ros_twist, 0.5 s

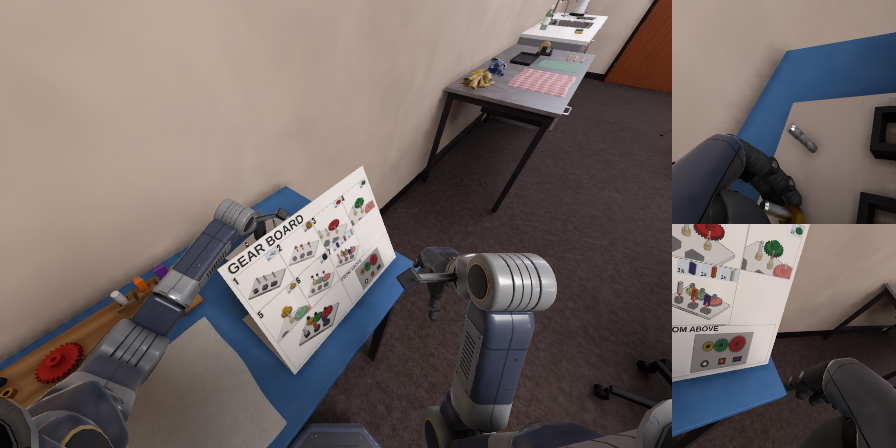R 387 -181 1010, 0 0 -100, 100 0 0, 96, tips 15 -12 123, 21 106 124, 4 106 125, -13 107 122, -28 104 102. L 637 235 869, 0 -1 -100, -98 -21 0, 12, tips 15 -32 125, 24 -58 125, 6 -59 126, -10 -43 56, -22 -42 51. Base. Head 0 46. Camera 115 1 1477, 70 0 -72, 0 -100 0

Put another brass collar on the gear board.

right_twist: {linear: {x: 0.000, y: 0.000, z: 0.000}, angular: {x: 0.00, y: 0.00, z: 0.00}}
right_gripper: {position: 0.096}
right_thumb: {thumb_x: 0.000, thumb_y: 0.000, thumb_z: 0.000}
right_index: {index_x: 0.000, index_y: 0.000, index_z: 0.000}
right_middle: {middle_x: 0.000, middle_y: 0.000, middle_z: 0.000}
right_ring: {ring_x: 0.000, ring_y: 0.000, ring_z: 0.000}
right_little: {little_x: 0.000, little_y: 0.000, little_z: 0.000}
left_twist: {linear: {x: 0.000, y: 0.000, z: 0.000}, angular: {x: 0.00, y: 0.00, z: 0.00}}
left_gripper: {position: 0.033}
left_thumb: {thumb_x: 0.000, thumb_y: 0.031, thumb_z: 0.002}
left_index: {index_x: 0.000, index_y: -0.034, index_z: 0.002}
left_middle: {middle_x: -0.001, middle_y: -0.036, middle_z: 0.001}
left_ring: {ring_x: 0.000, ring_y: 0.004, ring_z: 0.006}
left_little: {little_x: 0.001, little_y: 0.004, little_z: 0.004}
cmd_vel: {linear: {x: 0.000, y: 0.000}, angular: {z: 0.000}}
head: {pan: 0.00, tilt: 0.00}
